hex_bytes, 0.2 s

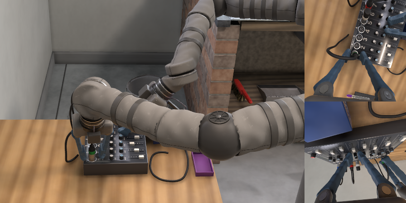R -51 844 1174, -65 76 -5, 9 0 -100, 17. L -132 837 1039, -6 94 33, 98 0 19, 33. Camera 1727, 2 54 84, 100 -4 0

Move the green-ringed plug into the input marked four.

800800800800800800DBF800800800800800800FFC
